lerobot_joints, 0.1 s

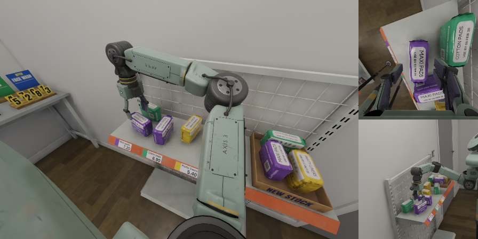R joints -9 115 -82 86 -65 99 18, 521 436 121, 0 0 -100, 98 -18 0, 73. Torso joints 618. Base. Camera 229 42 457, 66 38 -65, 50 -87 0
{"j1.pos": -8.5, "j2.pos": 115.3, "j3.pos": -81.9, "j4.pos": 85.9, "j5.pos": -64.8, "j6.pos": 99.2, "j7.pos": 18.5, "grip.pos": 61, "t1.pos": 618.5, "forward.pos": 0.0, "left.pos": 0.0, "turn_left.pos": 0.0}

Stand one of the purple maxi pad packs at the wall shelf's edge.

{"j1.pos": -7.9, "j2.pos": 114.4, "j3.pos": -82.6, "j4.pos": 87.6, "j5.pos": -65.5, "j6.pos": 97.9, "j7.pos": 19.0, "grip.pos": 61, "t1.pos": 618.5, "forward.pos": 0.0, "left.pos": 0.0, "turn_left.pos": 0.0}
